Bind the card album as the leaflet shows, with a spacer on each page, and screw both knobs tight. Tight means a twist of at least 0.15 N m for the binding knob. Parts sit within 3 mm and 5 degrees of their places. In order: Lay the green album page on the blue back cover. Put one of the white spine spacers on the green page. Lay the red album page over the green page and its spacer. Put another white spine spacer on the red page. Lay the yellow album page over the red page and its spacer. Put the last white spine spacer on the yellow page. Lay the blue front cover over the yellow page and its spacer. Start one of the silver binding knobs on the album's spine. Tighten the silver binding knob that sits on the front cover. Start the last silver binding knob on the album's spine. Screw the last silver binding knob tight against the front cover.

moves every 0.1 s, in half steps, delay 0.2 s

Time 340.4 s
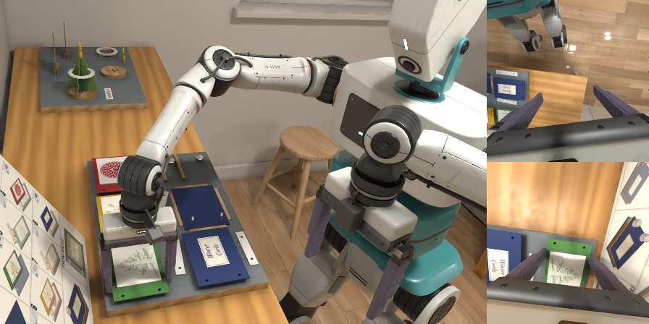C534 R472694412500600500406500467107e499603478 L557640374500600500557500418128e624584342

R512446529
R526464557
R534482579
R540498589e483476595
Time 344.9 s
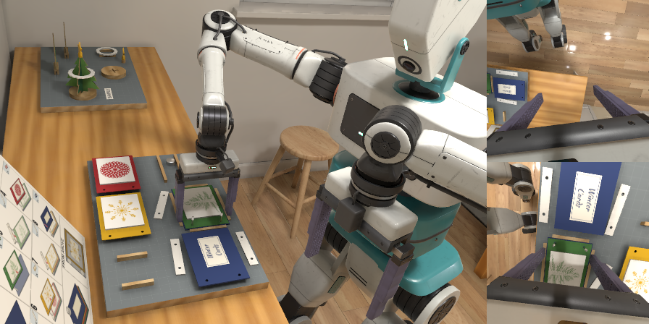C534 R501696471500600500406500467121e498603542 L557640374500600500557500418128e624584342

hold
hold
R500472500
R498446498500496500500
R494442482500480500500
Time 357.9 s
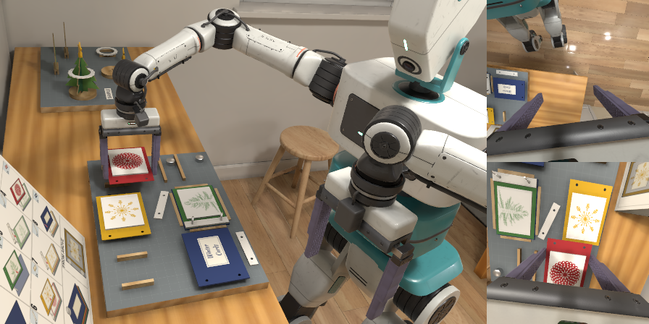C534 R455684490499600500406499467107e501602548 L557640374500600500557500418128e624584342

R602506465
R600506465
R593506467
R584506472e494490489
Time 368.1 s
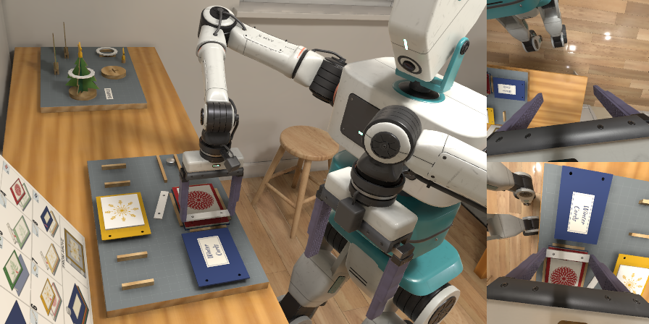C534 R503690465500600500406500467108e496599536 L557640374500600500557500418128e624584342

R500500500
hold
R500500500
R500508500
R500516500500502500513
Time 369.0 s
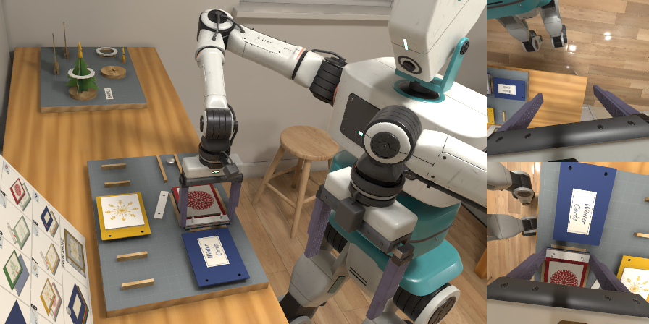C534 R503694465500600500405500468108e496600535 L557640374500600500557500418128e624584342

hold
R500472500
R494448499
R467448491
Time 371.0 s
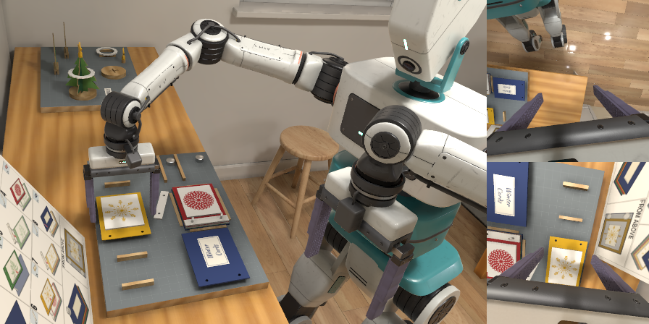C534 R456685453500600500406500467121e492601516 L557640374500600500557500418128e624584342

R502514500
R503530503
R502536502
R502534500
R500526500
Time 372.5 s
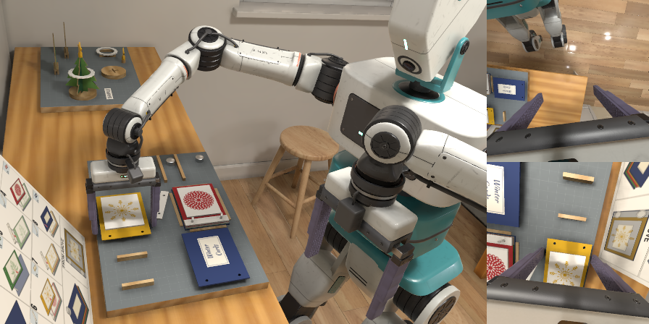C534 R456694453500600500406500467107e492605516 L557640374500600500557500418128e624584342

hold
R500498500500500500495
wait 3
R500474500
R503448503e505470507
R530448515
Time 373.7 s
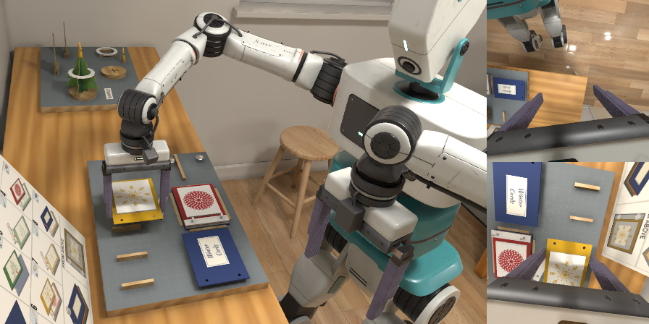C534 R467684458499600499406499467107e494599527 L557640374500600500557500418128e624584342

R594508547e518500557
R589506544e519498551
R581506541
R568506534
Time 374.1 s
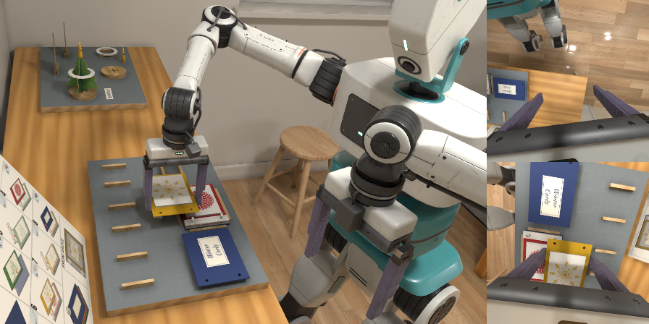C534 R485685467499600500406499467107e497599538 L557640374500600500557500418128e624584342

R552504526
R531502515
R517502508
R507502504
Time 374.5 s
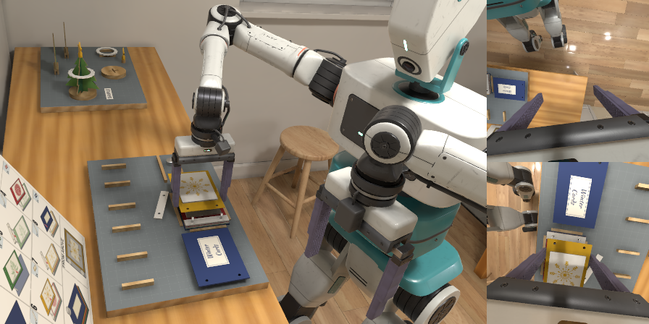C534 R498686474500600500406500467107e501600546 L557640374500600500557500418128e624584342

hold
hold
hold
hold
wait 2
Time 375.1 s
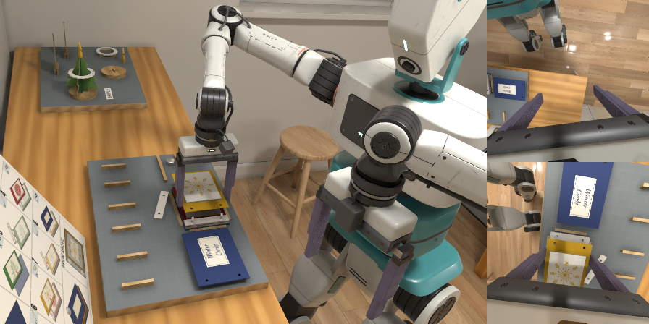C534 R500686474500600500406500467107e501600547 L557640374500600500557500418128e624584342

R504504491
R508510481
R506510483
R502510490
R501512496
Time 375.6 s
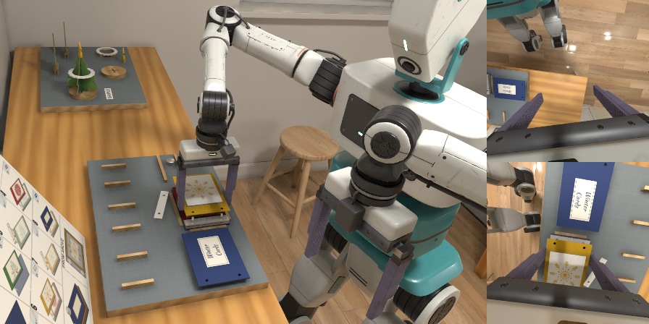C534 R501688472500600500406500467107e500600545 L557640374500600500557500418128e624584342

R500514500
R500516500
R500518500
R500512500
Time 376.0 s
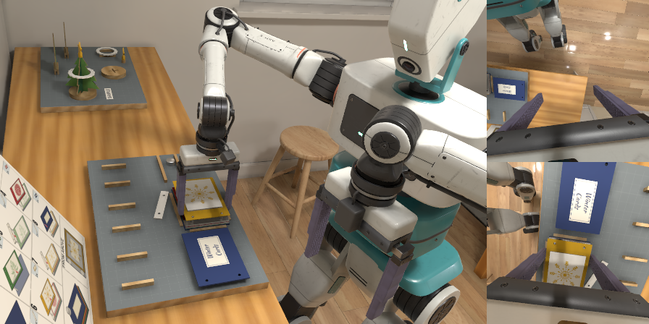C534 R501691471500600500406500467107e499601543 L557640374500600500557500418128e624584342

hold
hold
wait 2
R500504500
R500508500500500500513
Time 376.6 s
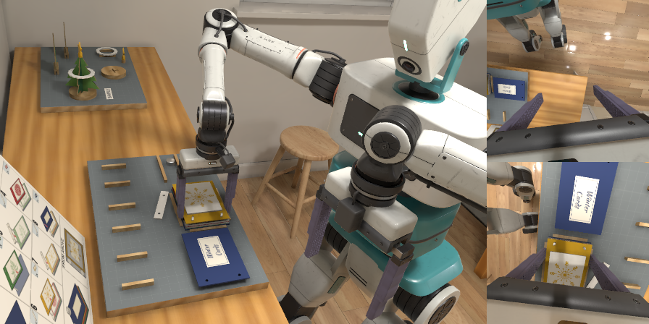C534 R501693471500600500406500467107e499602543 L557640374500600500557500418128e624584342

hold
hold
hold
hold
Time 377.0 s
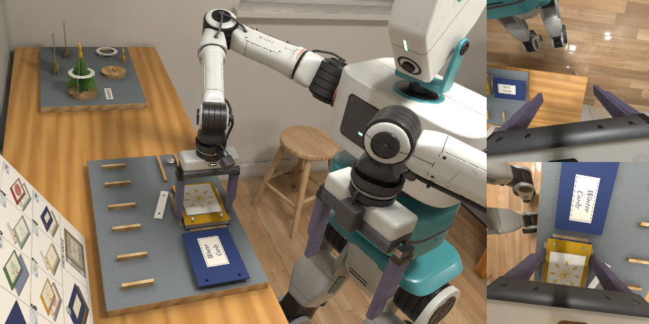C534 R501694471500600500406500467120e498602543 L557640374500600500557500418128e624584342

hold
R500474500e504486501
R496448501500496500500e508478508
R476452507500470500500e510488512
R452470512500440500500e509498516
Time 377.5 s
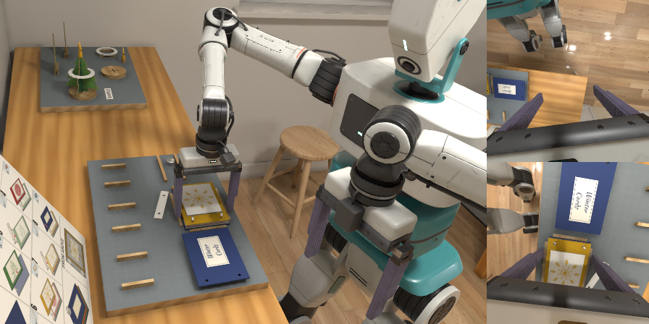C534 R501688471500600500406500466120e499599544 L557640374500600500557500418128e624584342

R435488516500420500500e507504516
R428500519502412500500e502506509
R428504519502410500500e500508502
R431504517500412500500e500506502
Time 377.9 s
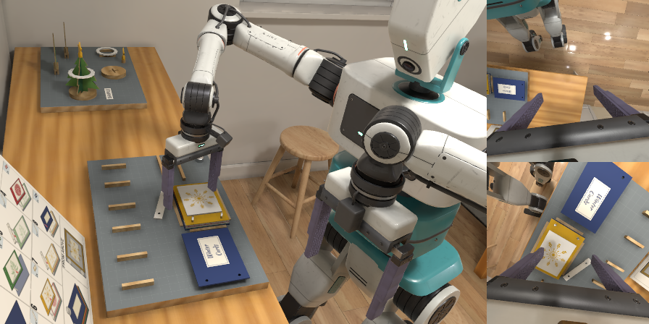C534 R490684474500600500431500428120e501600546 L557640374500600500557500418128e624584342

R442504514500426500500
R455502510500442502500
R470502508500460502500
R483500504500478502500
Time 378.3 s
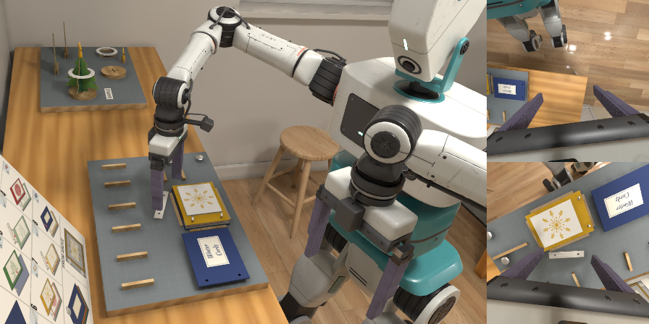C534 R475685478501600500488500401120e500601546 L557640374500600500557500418128e624584342

R491500502500490500500
hold
hold
hold
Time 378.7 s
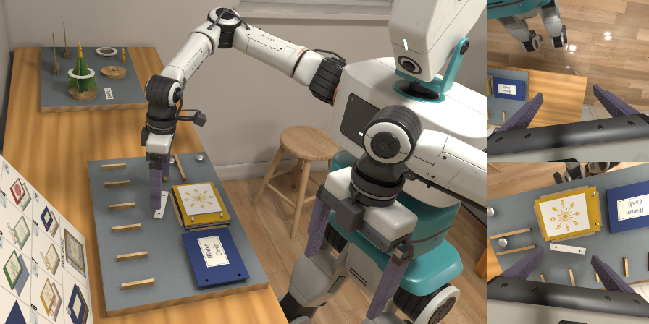C534 R473685478501600500499500400120e500602546 L557640374500600500557500418128e624584342

hold
R502518500
R504536501
R504544501
R500540500500500502500
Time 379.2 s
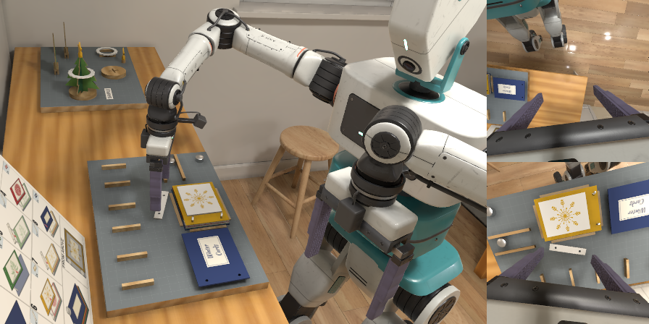C534 R473689479501600500499500400120e500603546 L557640374500600500557500418128e624584342

R500532500
R500520500
R500510500
hold
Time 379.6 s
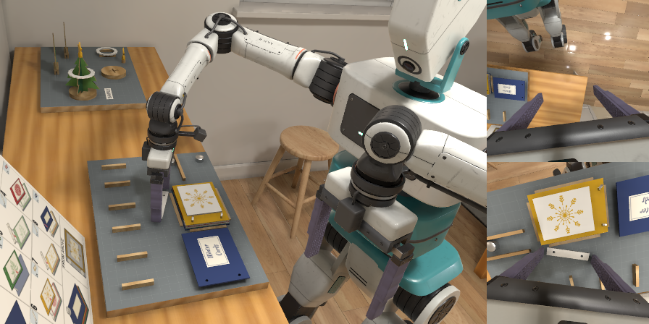C534 R473696479500600500499500400120e499605545 L557640374500600500557500418128e624584342

hold
R500500500500500500482
hold
hold
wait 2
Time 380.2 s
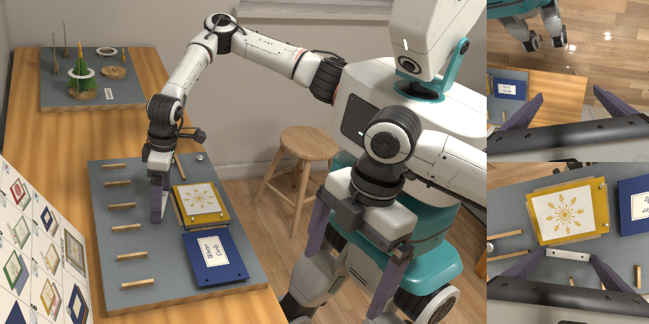C534 R473696479500600500499500400120e499605545 L557640374500600500557500418128e624584342

hold
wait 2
R500470500
R502444498500504500500e508478510
R520440494500522500500
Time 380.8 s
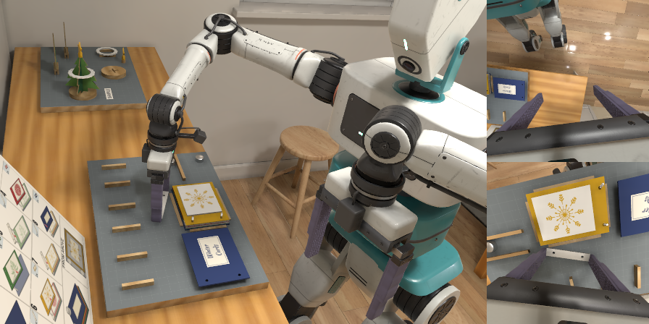C534 R473694479500600500499500400108e499605546 L557640374500600500557500418128e624584342

R539454488502546498500
R558476480502570498500
R572496473500588500500
R578504472500596500500e496486489
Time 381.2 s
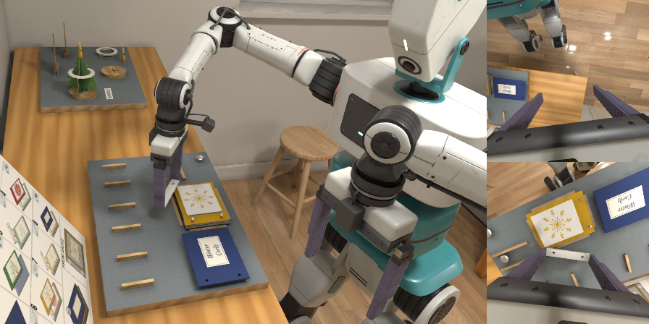C534 R479684477500600500474500403108e501601547 L557640374500600500557500418128e624584342

R577506474498594500500e495486485
R564504477498580500500e494490480
R551504483498564498500
R533502489500544498500
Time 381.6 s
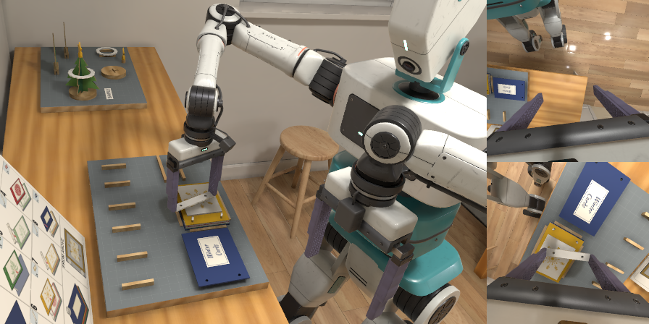C534 R495685471499600500419500441108e500599544 L557640374500600500557500418128e624584342

R520502492500526500500
R509502496500512500500
hold
hold
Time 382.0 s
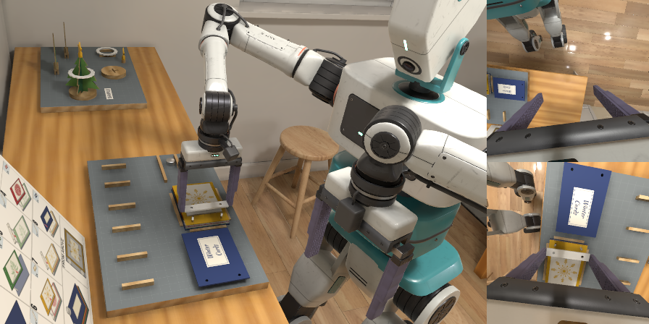C534 R502686468500600501406500467108e498598540 L557640374500600500557500418128e624584342

hold
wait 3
R504504491
R508510483
R505512485
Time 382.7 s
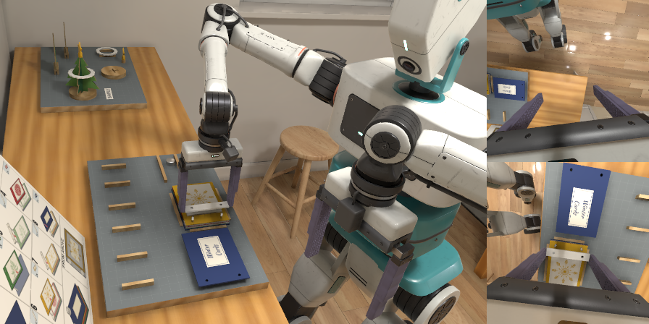C534 R502686468500600500406500467108e498598540 L557640374500600500557500418128e624584342

R502510492
R500510498498500500500
R500514500
R500518500
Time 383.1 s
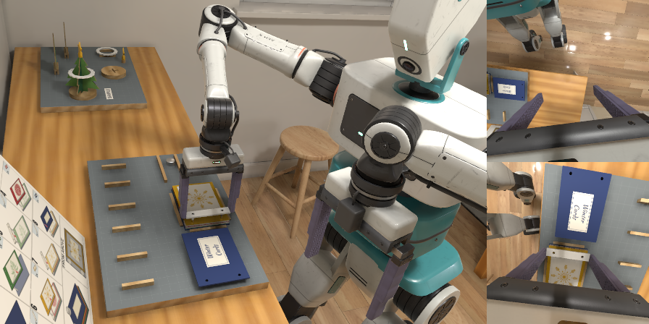C534 R503688466500600500406500467108e497598537 L557640374500600500557500418128e624584342

R500518500
R500512500
hold
hold
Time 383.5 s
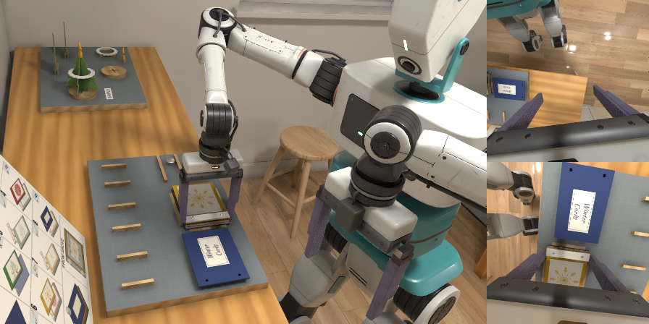C534 R503692466500600500406500467108e497600536 L557640374500600500557500418128e624584342

hold
R500502500
R500506500500500500513
hold
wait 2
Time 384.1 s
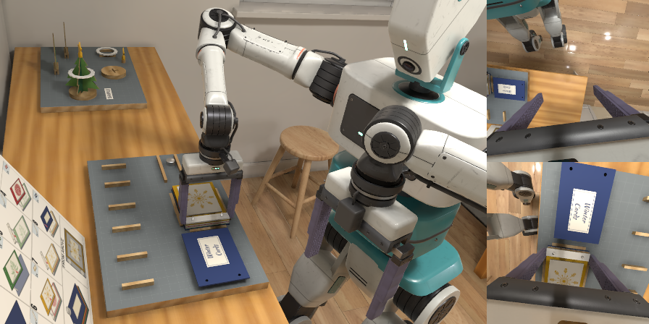C534 R503692466500600500406500467108e496600536 L557640374500600500557500418128e624584342

hold
hold
R500472498
R502448490e505476497
R511454461e496468462
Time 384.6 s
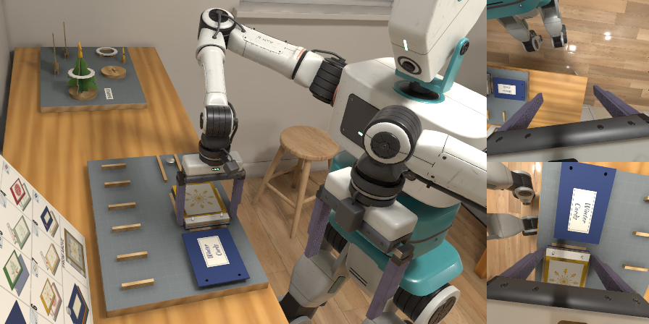C534 R503690466500600500406500467121e497599537 L557640374500600500557500418128e624584342

R518476428500500500503
R523494407
R526502401
R526504403
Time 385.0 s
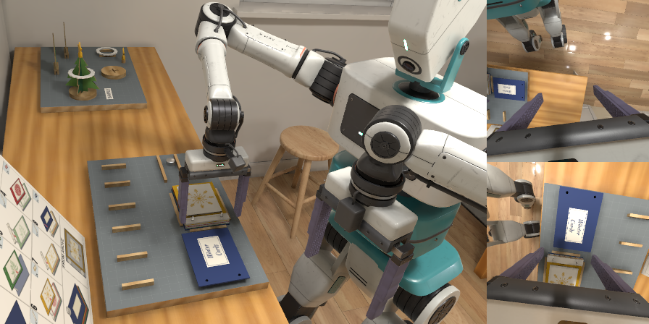C534 R505684455500600500406500467121e495595529 L557640374500600500557500418128e624584342

R522504411500498500504e503496404
R519504424e507496422
R515504442498500500500
R508502463
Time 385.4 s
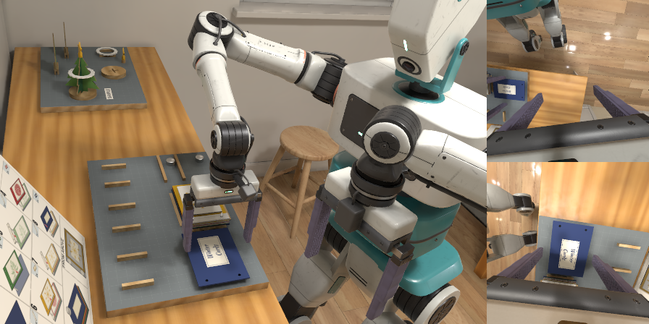C534 R511685435500600501406500466125e494593506 L557640374500600500557500418128e624584342

R504500480
R502500490
hold
hold
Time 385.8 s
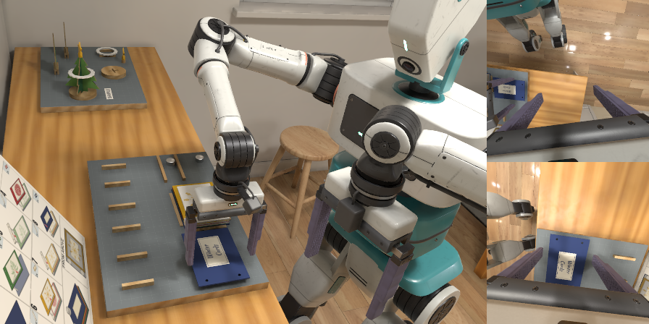C534 R512685427500600500406500467125e495594497 L557640374500600500557500418128e624584342

hold
hold
R500522500
R500544500
R498544500
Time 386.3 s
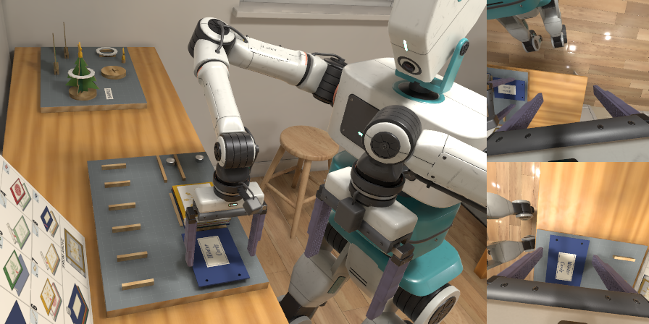C534 R512686427500600500406500467125e495594496 L557640374500600500557500418128e624584342

R500532500
R500516500
hold
R500500500
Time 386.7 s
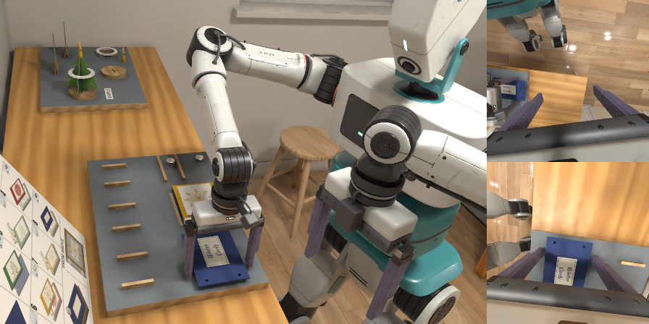C534 R512694427500600500406500467125e495598495 L557640374500600500557500418128e624584342

R500500500500500500481
hold
hold
hold
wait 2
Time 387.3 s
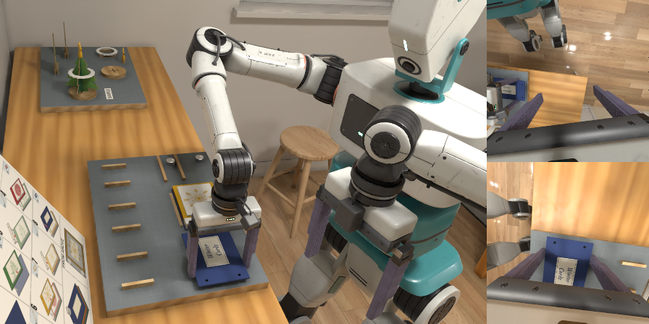C534 R512694427500600500406500467111e494599495 L557640374500600500557500418128e624584342

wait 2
R500472500
R499446506
R490448535
R481466567
R476486589e496486591
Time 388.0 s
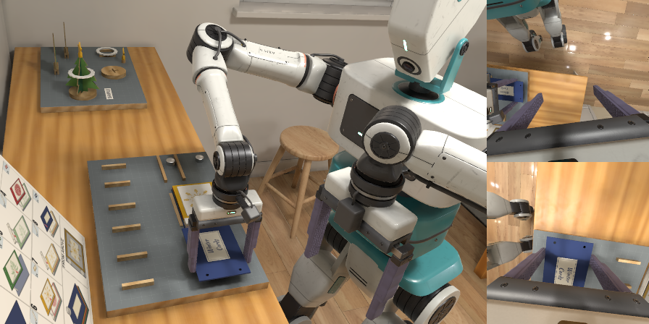C534 R512688428500600500406500467111e495596496 L557640374500600500557500418128e624584342

R474500601
R473506605
R471506604
R474506599
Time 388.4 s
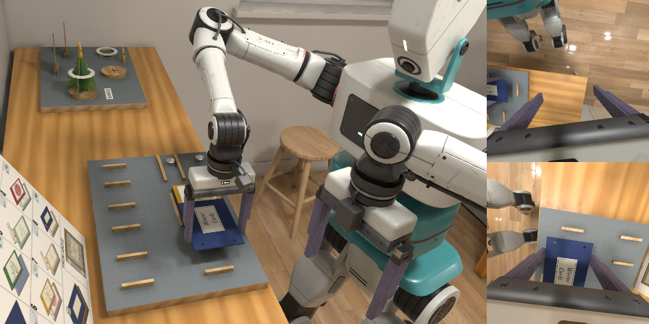C534 R507684448500600499406500467111e494594522 L557640374500600500557500418128e624584342

R476506591e525516592
R480506573
R485504556
R490502537
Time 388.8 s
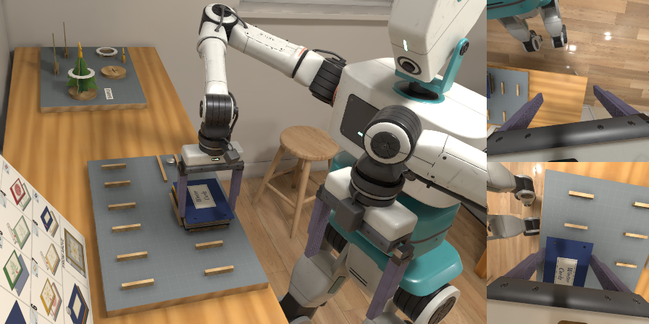C534 R502686467500600499406500467111e498598539 L557640374500600500557500418128e624584342

R494500519
hold
R500500502
hold
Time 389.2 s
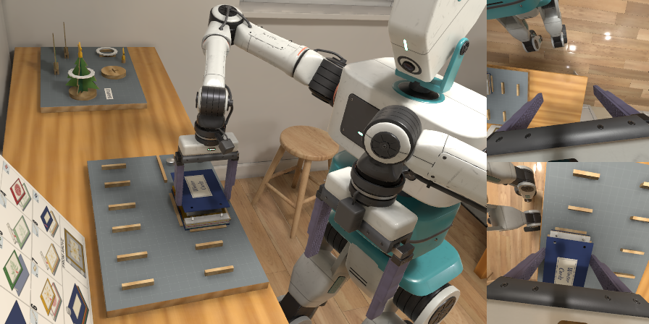C534 R499686475500600500406500467111e502600548 L557640374500600500557500418128e624584342

hold
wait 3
R505504487
R507510477
R506512481
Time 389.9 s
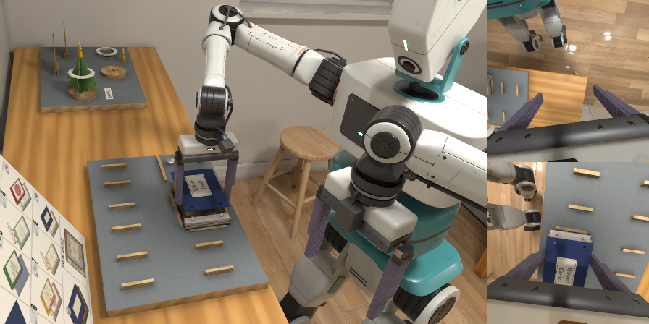C534 R500687475500600500406500467111e501600547 L557640375500600500557500418128e624584342

R504510491
R501510496
R500512498
R500516500
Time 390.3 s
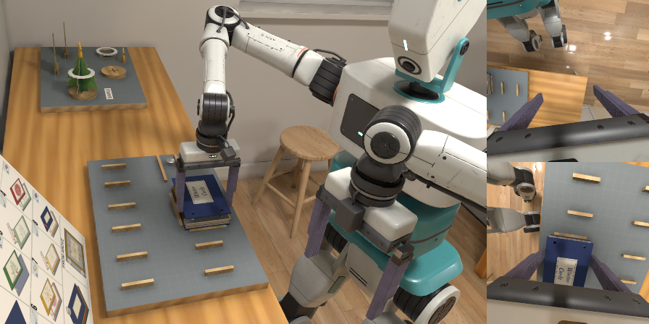C534 R501689472500600500406500467111e500600544 L557640374500600500557500418128e624584342

R500518500
hold
hold
hold
